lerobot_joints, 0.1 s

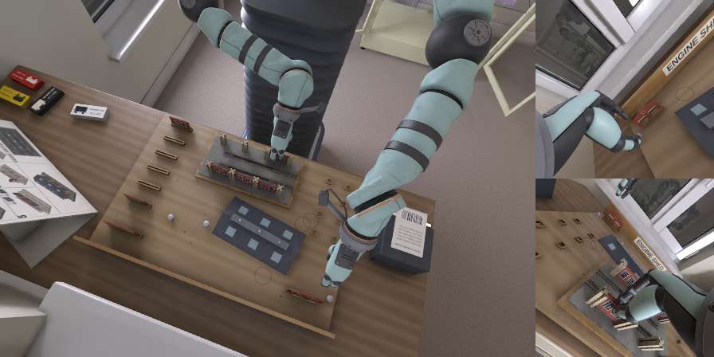R joints 41 3 -74 74 25 -91 114, 406 71 75, 4 0 -100, 100 -5 4, 0, tips 13 30 104, 18 41 105, 4 42 105. L joints 61 29 -66 35 70 -40 37, 662 254 147, 0 0 -100, -100 0 0, 20, tips 13 -17 104, 13 -62 106, 6 -36 62. Torso joints 385. Base. Camera 770 132 758, -39 -9 -92, -33 94 4
{"right_j1.pos": 40.7, "right_j2.pos": 3.0, "right_j3.pos": -73.7, "right_j4.pos": 73.5, "right_j5.pos": 25.4, "right_j6.pos": -90.7, "right_j7.pos": 114.2, "right_grip.pos": 0, "right_thumb_x.pos": 13.2, "right_thumb_y.pos": 30.3, "right_thumb_z.pos": 104.3, "right_index_x.pos": 18.1, "right_index_y.pos": 40.9, "right_index_z.pos": 105.1, "right_middle_x.pos": 3.5, "right_middle_y.pos": 42.1, "right_middle_z.pos": 105.3, "left_j1.pos": 60.8, "left_j2.pos": 29.0, "left_j3.pos": -66.4, "left_j4.pos": 34.8, "left_j5.pos": 70.2, "left_j6.pos": -40.0, "left_j7.pos": 37.0, "left_grip.pos": 25, "left_thumb_x.pos": 12.7, "left_thumb_y.pos": -16.5, "left_thumb_z.pos": 104.3, "left_index_x.pos": 12.6, "left_index_y.pos": -62.1, "left_index_z.pos": 105.7, "left_middle_x.pos": 5.6, "left_middle_y.pos": -36.5, "left_middle_z.pos": 62.4, "t1.pos": 384.7, "forward.pos": 0.0, "left.pos": 0.0, "turn_left.pos": 0.0}

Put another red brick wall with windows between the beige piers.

{"right_j1.pos": 40.6, "right_j2.pos": 2.7, "right_j3.pos": -73.9, "right_j4.pos": 72.8, "right_j5.pos": 25.1, "right_j6.pos": -89.8, "right_j7.pos": 114.2, "right_grip.pos": 0, "right_thumb_x.pos": 14.9, "right_thumb_y.pos": 43.6, "right_thumb_z.pos": 100.2, "right_index_x.pos": 17.2, "right_index_y.pos": 35.4, "right_index_z.pos": 102.8, "right_middle_x.pos": 3.9, "right_middle_y.pos": 38.7, "right_middle_z.pos": 102.7, "left_j1.pos": 60.8, "left_j2.pos": 29.0, "left_j3.pos": -66.3, "left_j4.pos": 34.8, "left_j5.pos": 70.3, "left_j6.pos": -40.0, "left_j7.pos": 37.0, "left_grip.pos": 26, "left_thumb_x.pos": 12.7, "left_thumb_y.pos": -16.1, "left_thumb_z.pos": 104.4, "left_index_x.pos": 12.5, "left_index_y.pos": -62.1, "left_index_z.pos": 105.7, "left_middle_x.pos": 5.6, "left_middle_y.pos": -36.6, "left_middle_z.pos": 61.8, "t1.pos": 384.7, "forward.pos": 0.1, "left.pos": 0.0, "turn_left.pos": 0.0}
